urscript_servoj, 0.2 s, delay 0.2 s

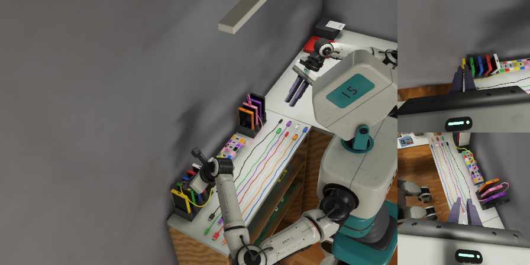R joints 89 80 -65 118 -67 79 -22, 418 -253 230, 28 48 -83, 89 -46 2, 19. L joints 101 68 -81 114 -107 78 47, 553 319 240, 64 0 -77, 0 -100 0, 6. Torso joints 352. Base. Camera -139 1036 1544, 44 -53 -72, -83 -55 -11
servoj([1.5554, 1.3952, -1.1400, 2.0595, -1.1709, 1.3784, -0.3780]) # right
rq_move(217) # right
servoj([1.7676, 1.1828, -1.4219, 1.9895, -1.8669, 1.3661, 0.8209]) # left
rq_move(243) # left
set_torso([0.352])
set_base([0.000, 0.000, 0.0000])

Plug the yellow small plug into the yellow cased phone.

servoj([1.5563, 1.3945, -1.1395, 2.0588, -1.1706, 1.3793, -0.3778]) # right
servoj([1.7131, 1.1147, -1.5131, 1.8708, -1.9466, 1.2306, 0.8109]) # left
rq_move(255) # left
set_base([0.000, 0.000, 0.0003])
